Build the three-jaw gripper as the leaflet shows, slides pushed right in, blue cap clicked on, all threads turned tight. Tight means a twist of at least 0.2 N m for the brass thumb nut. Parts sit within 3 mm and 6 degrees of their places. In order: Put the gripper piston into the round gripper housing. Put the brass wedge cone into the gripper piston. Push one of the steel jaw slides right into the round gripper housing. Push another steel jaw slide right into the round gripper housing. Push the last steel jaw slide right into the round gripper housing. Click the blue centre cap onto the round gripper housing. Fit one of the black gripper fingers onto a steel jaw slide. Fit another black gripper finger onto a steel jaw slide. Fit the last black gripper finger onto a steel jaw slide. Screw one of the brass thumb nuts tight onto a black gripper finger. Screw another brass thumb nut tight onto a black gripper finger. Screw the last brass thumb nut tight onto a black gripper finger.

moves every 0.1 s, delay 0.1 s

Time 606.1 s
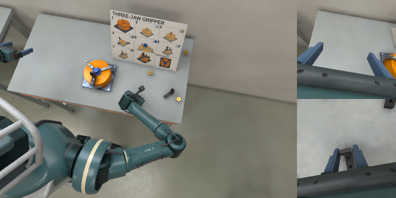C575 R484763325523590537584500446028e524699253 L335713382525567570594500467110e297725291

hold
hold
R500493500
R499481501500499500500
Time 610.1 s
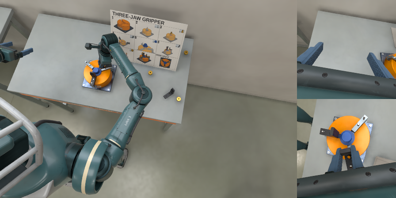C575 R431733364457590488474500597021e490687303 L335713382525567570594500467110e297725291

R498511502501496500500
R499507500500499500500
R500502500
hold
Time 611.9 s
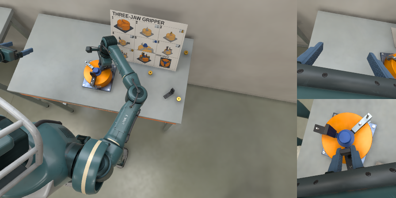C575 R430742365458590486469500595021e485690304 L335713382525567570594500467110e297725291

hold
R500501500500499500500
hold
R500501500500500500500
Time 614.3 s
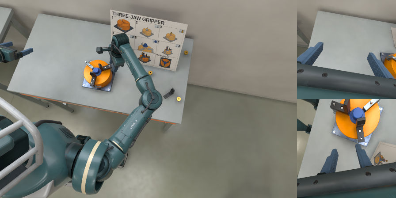C575 R453730358468594488463499593044e502683296 L335713382525567570594500467110e297725291

R551515485502496494500
R551515484502496494500
R552515484502497494500
R551514485503497494500
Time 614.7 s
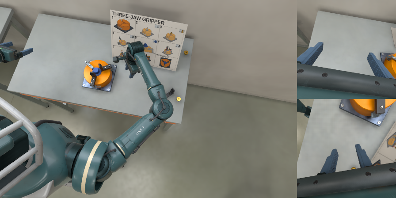C575 R474736351477597489458500591044e512684286 L335713382525567570594500467110e297725291

R552514486503496494500
R551514485503496494500
R551515485503496495500
R551515485503496495500
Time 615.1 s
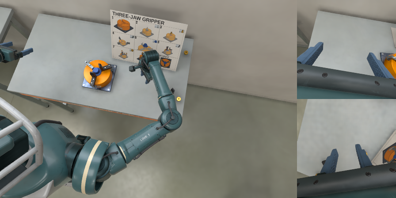C575 R496742345485599493453500588044e520684275 L335713382525567570594500467110e297725291

R552514485503496494500e512496479
R551514485503496494500
R549513486503497495500
R545513487503497495500
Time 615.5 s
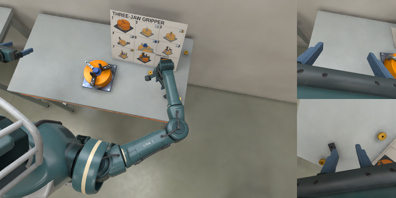C575 R517749338494600497448500585044e525683266 L335713382525567570594500467110e297725291

R535509490502497496500
R524506493501498497500
R512503497
R504501499501500499500
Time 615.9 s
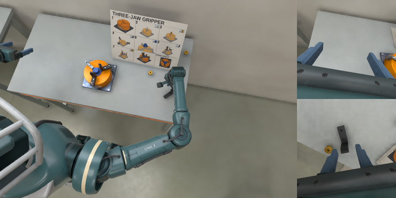C575 R533753334499600499445500583044e527683261 L335713382525567570594500467110e297725291

R500500500
hold
R500501500
R500508500
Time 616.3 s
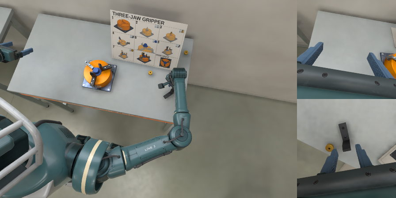C575 R534753333500600500444500583044e527683260 L335713382525567570594500467110e297725291

R500516500
R500520500
R501519500
R501516500
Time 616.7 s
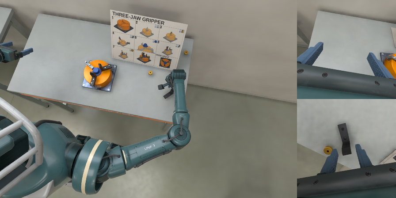C575 R534759333500600500445500583044e527685261 L335713382525567570594500467110e297725291

R500513500
R499508500
hold
hold
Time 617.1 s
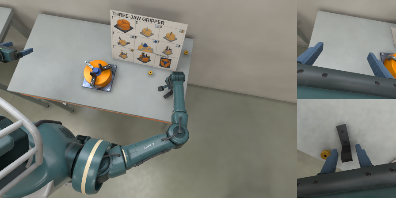C575 R534764333500600500444500583044e526687262 L335713382525567570594500467110e297725291

hold
R501500500500500500460
R501500500500500500460
R500500500500500500460
hold
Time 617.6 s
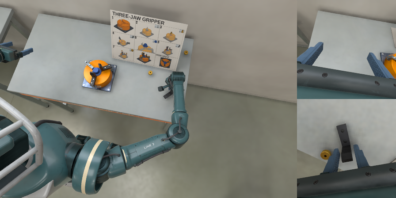C575 R534764333500600500445500583031e526687262 L335713382525567570594500467110e297725291

hold
hold
R499493501500501500500
R497481501
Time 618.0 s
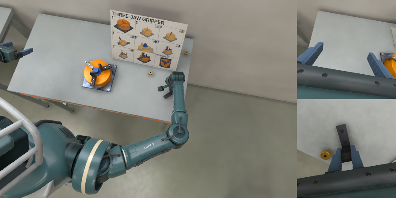C575 R534764333500600500445500583021e526687262 L335713382525567570594500467110e297725291

R487472504500504500500
R471471509500509500500
R458474513500513500500
R450479515499516500500
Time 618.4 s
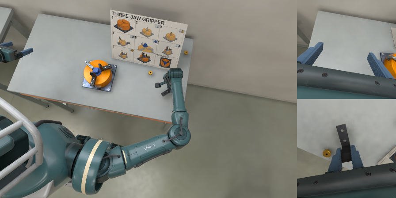C575 R528754335500600500450500587021e527684261 L335713382525567570594500467110e297725291

R448481515499517500500
R448482515500516500500e491496521
R448482515501516500500
R447483515500517501500
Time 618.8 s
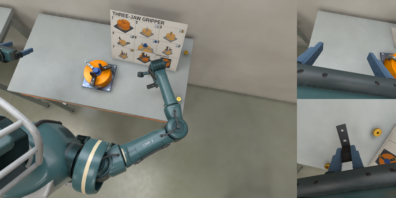C575 R507746342500600500472500596021e524683269 L335713382525567570594500467110e297725291

R447483516500517501500
R448482515500516500500
R448482515500516500500
R449482515500517500500
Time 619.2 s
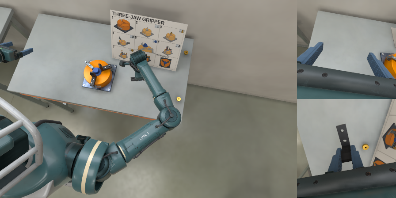C575 R485738348500600500495500600021e517682280 L335713382525567570594500467110e297725291

R448482516500517500500
R448482515500516500500
R448482515500516500500
R447482515501517500500
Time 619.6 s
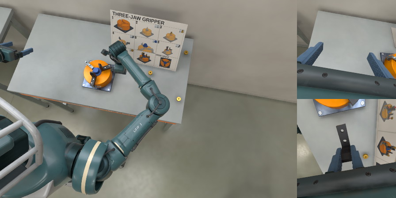C575 R463731355500600499519501598021e506681293 L335713382525567570594500467110e297725291

R447483515501517500500
R448482515500516500500
R449482515500516500500
R448482515501517500500
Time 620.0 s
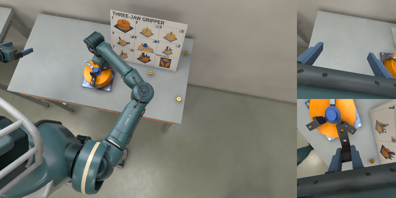C575 R441723361500600500543500591021e490678305 L335713382525567570594500467110e297725291

R450487514501516500500
R456495512500514500500
R467509509500510500500
R480521506501506501500
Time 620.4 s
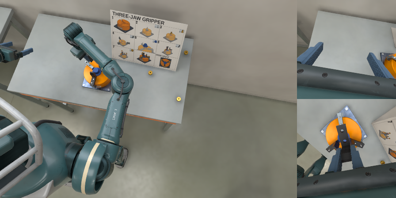C575 R420718367500600499562500578021e470674312 L335713382525567570594500467110e297725291

R491529503501503501500
R498532501
R499530500
R500526500
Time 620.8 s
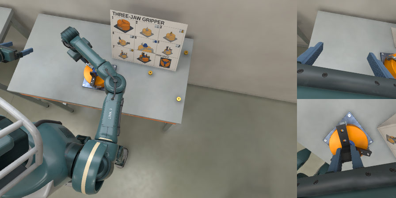C575 R415729369500600500567500574021e465678312 L335713382525567570594500467110e297725291

R500518500
R500508500
hold
hold
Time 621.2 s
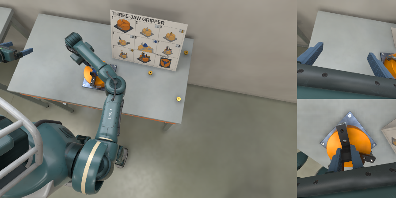C575 R415737369499600500567500574021e464682312 L335713382525567570594500467110e297725291

R500504499
R500507499500499500500
R501508499
R501506500
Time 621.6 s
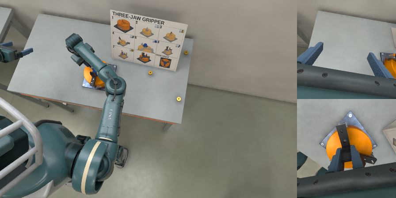C575 R415739369499600500566500575021e464683312 L335713382525567570594500467110e297725291

R500504500
hold
hold
hold
R500504500
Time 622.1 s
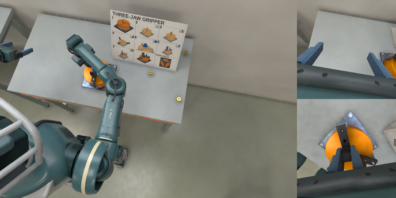C575 R415740369499600500566500575021e464684312 L335713382525567570594500467110e297725291

R500508500
R500509500
R500507500
R500504500
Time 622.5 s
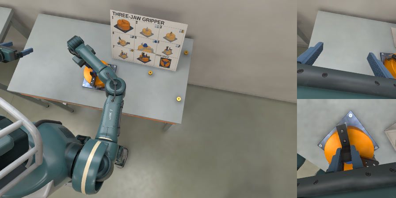C575 R415743369499600500566500575021e464685311 L335713382525567570594500467110e297725291

hold
hold
R500501500500500500523
hold
hold
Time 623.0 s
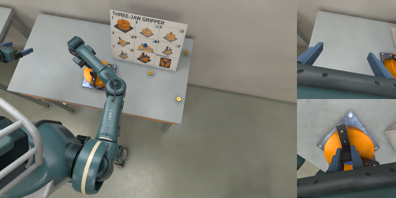C575 R415744369499600500566500575025e464686311 L335713382525567570594500467110e297725291

hold
hold
hold
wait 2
R500487500500500500503
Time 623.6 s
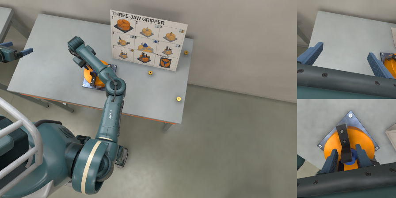C575 R415744369499600500566500575044e464686311 L335713382525567570594500467110e297725291

R501473500
R508462498
R519460494500499500500
R534475488500497500500
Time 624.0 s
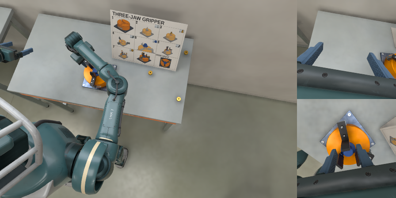C575 R417732368499600501566500575047e466681312 L335713382525567570594500467110e297725291

R546494484500496500500
R552507482499496500500
R553511482499496500500
R553513481499496500500
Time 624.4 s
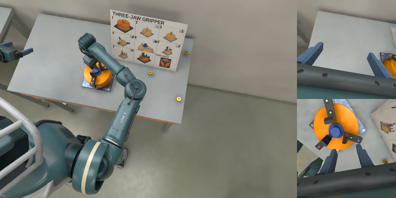C575 R436729361499600501562500579047e485680307 L335713382525567570594500467110e297725291

R552512481499496500500
R552511482499496500500
R552511482500496500500
R552511482500496499500
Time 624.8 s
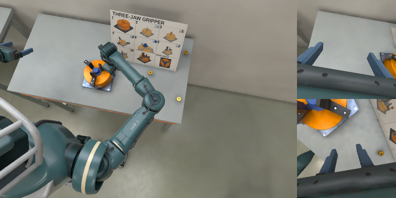C575 R458734353499600500557500582047e503682295 L335713382525567570594500467110e297725291

R552512481499496499500
R552512481499497500500
R552511482500497500500
R553511482500496500500
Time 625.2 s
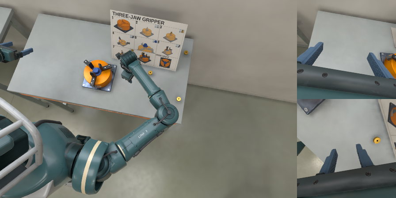C575 R480739345499600500553500585047e516683281 L335713382525567570594500467110e297725291

R552511482500496500500
R552511482499496500500
R552512482499496500500
R552511482500496500500
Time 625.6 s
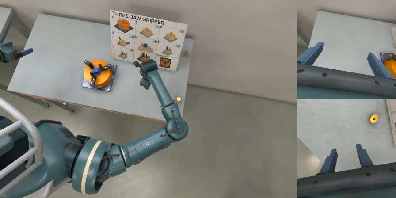C575 R502744337499600500547501588047e524683267 L335713382525567570594500467110e297725291

R552511481500496499500
R552511481500496499500
R552511482500497500500
R551511483500497500500
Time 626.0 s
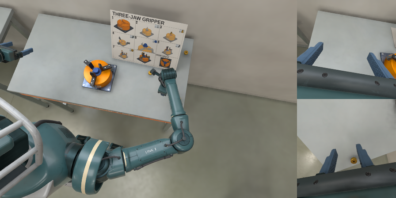C575 R524749329500600500542500591047e529682256 L335713382525567570594500467110e297725291

R547510483500496500500
R536508487
R525505491500498499500
R512503496
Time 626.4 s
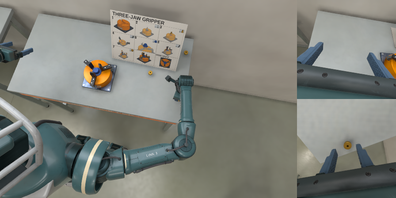C575 R542753323499600500538500592047e530682251 L335713382525567570594500467110e297725291

R504501498
hold
R500500500
R500502500
R500511500
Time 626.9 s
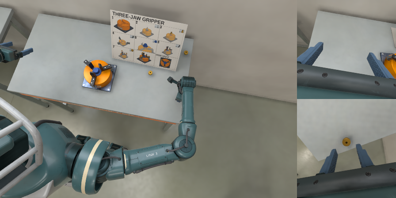C575 R543753322500600500537500593047e530682250 L335713382525567570594500467110e297725291

R500521500
R500526499
R500525499
R500521500
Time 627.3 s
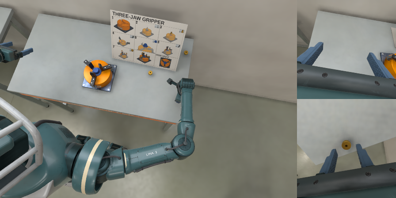C575 R543760322500600500537500593047e529684251 L335713382525567570594500467110e297725291

R500517500
R500510500
hold
hold
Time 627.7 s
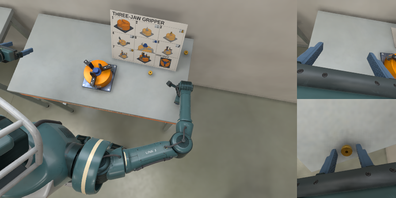C575 R544768322500600500537500593047e528687253 L335713382525567570594500467110e297725291

hold
R500499500500500500460
R500499500500500500460
R500500500500500500460
R500500500500500500467
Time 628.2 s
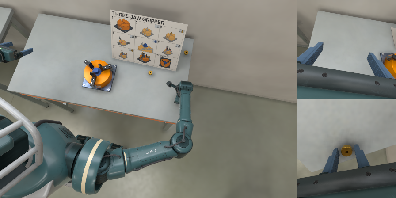C575 R543768322500600500537500593033e528687253 L335713382525567570594500467110e297725291

hold
hold
R497495501
R493484503
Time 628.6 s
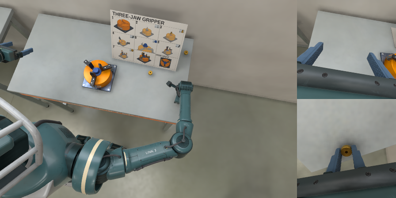C575 R543767322500600500537500593025e528687253 L335713382525567570594500467110e297725291

R481477508
R464479514
R452483519e498495513
R449485521
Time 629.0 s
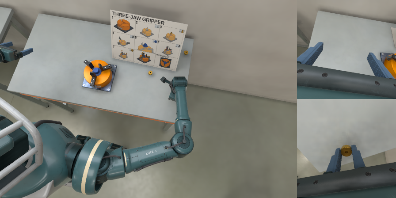C575 R533759326500600500537500593025e529685253 L335713382525567570594500467110e297725291

R448484520
R448484520
R448484520
R448485520
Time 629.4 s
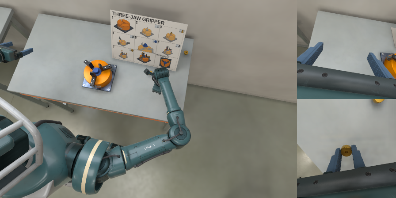C575 R511753335500600500537500593025e527684261 L335713382525567570594500467110e297725292

R449485520
R449484520
R448484520
R448484520
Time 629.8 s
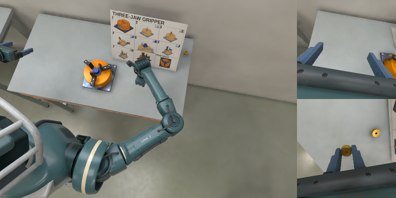C575 R489746343500600500537500593025e521685273 L335713382525567570594500467110e297725292

R448484520
R449484520
R448485520
R448484520
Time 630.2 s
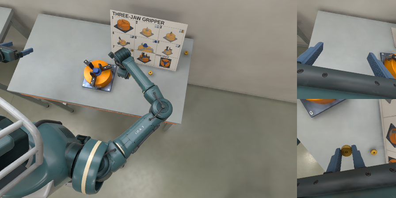C575 R468739352500600499537500593025e511685288 L335713382525567570594500467110e297725292

R448484520
R449484520501500501500
R449484520
R449484520
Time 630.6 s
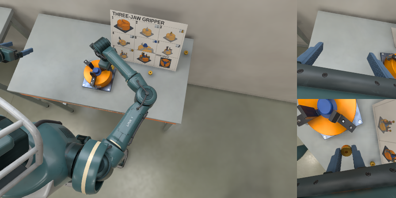C575 R446733361500600500537500593025e495682301 L335713382525567570594500467110e297725292

R448484520
R447484520
R449485519
R450486519
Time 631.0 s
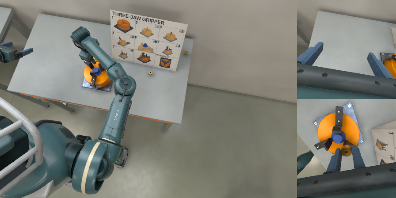C575 R424726369499600499537501593025e475678311 L335713382525567570594500467110e297725292

R458496517
R469510512
R482523507
R493530504
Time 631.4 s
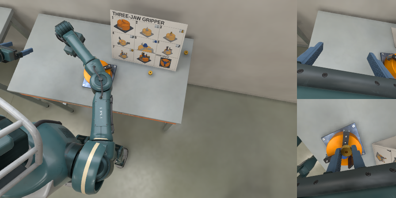C575 R408726375500600500537501593025e452674313 L335713382525567570594500467110e297725292

R499531502
R501526500
R501518500
R500509500
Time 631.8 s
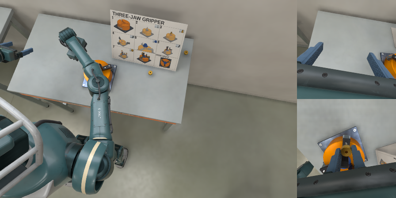C575 R407738376499600500537500593025e448680313 L335713382525567570594500467110e297725292

hold
hold
R500499500
R500501500
R500506499500499500500
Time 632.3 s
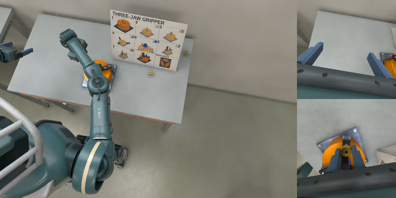C575 R407740376499600500537500593025e447681312 L335713382525567570594500467110e297725291

R499509499
R499508499
R500507499
R500506500
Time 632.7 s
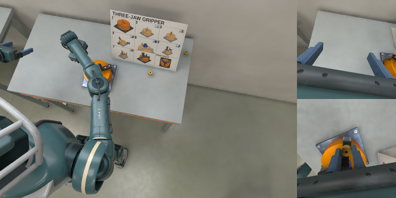C575 R407743376499600500536500593025e447682312 L335713382525567570594500467110e297725291

R500505500
hold
hold
R500500500500500499500
R500496500
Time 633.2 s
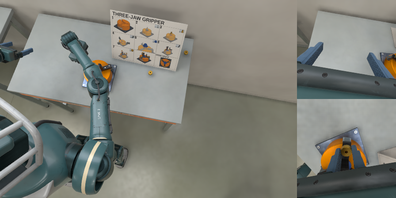C575 R407743376499600500536500593025e447682312 L335713382525567570594500467110e297725291

L500500500
hold
R500496499
hold
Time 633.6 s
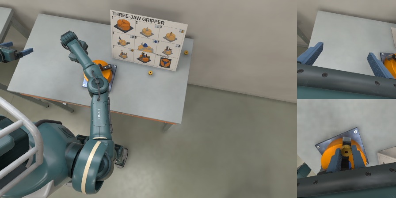C575 R407743376500600500536500593025e447682312 L335713382525567570594500467110e297725291

hold
R501502500
hold
R501503500
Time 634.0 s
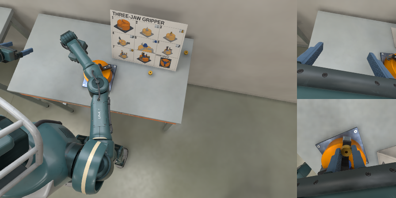C575 R407742376500600500536500593025e447682312 L335713382525567570594500467110e297725291

R500505500
R500505499500500500500
hold
hold
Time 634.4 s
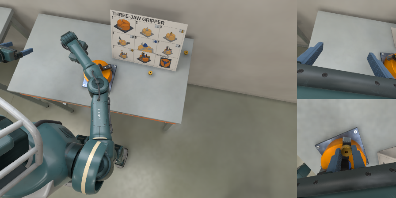C575 R407743376500600501536499593025e447682312 L335713382525567570594500467110e297725291

R501501499500522500500
R500501499500543500500
R500502499500553500500
R500501499500554500500
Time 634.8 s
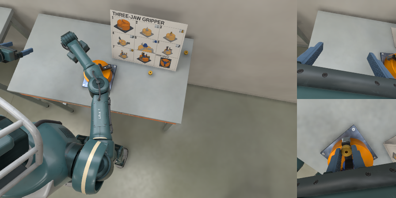C575 R407743376500600501569499572025e447683312 L335713382525567570594500467110e297725291

R500501499500554500500
R500501499499554500500
R499501499499554500500
R499501499500554500500
